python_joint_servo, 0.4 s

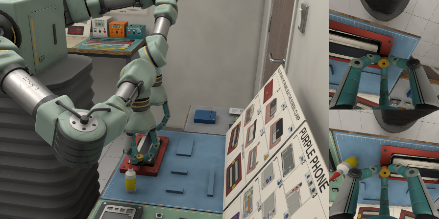R joints 64 29 -76 120 -154 126 154, 397 -99 54, 0 0 -100, 39 92 0, 20, tips 0 -17 145, 17 9 146, -16 10 146. L joints 106 19 -131 119 -111 61 -145, 396 95 53, 0 0 -100, -71 71 0, 20, tips 0 18 146, 16 -8 146, -15 -9 145. Torso joints 416. Base. Camera 610 -965 583, -15 91 -40, 99 17 2
right.servo_j([1.116, 0.514, -1.329, 2.087, -2.693, 2.200, 2.685])
right.gripper.move(0.020)
right.move_thumb(0.000, -0.017, 0.145)
right.move_index(0.017, 0.009, 0.146)
right.move_middle(-0.016, 0.010, 0.146)
left.servo_j([1.843, 0.336, -2.282, 2.085, -1.933, 1.064, -2.533])
left.gripper.move(0.020)
left.move_thumb(0.000, 0.018, 0.146)
left.move_index(0.016, -0.008, 0.146)
left.move_middle(-0.015, -0.009, 0.145)
torso.move(0.416)
base.move(0.000, 0.000, 0.000)

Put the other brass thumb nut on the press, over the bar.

right.servo_j([1.156, 0.520, -1.381, 2.083, -2.633, 2.132, 2.465])
right.move_thumb(0.000, -0.018, 0.145)
right.move_index(0.017, 0.010, 0.146)
left.servo_j([1.819, 0.355, -2.248, 2.082, -1.954, 1.110, -2.279])
left.move_thumb(0.000, 0.019, 0.146)
left.move_index(0.017, -0.009, 0.146)
left.move_middle(-0.016, -0.010, 0.145)
